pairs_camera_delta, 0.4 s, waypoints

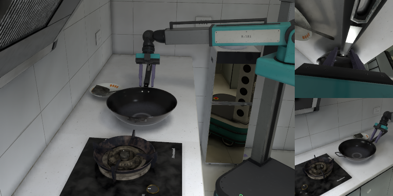R -5 -73 1630, -6 98 -17, 100 4 -9, 52. Camera 719, 1 -91 -43

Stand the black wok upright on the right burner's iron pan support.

position x=-1 y=+25 z=+4 rotation rx=+0.2 ry=+0.0 rz=+0.1
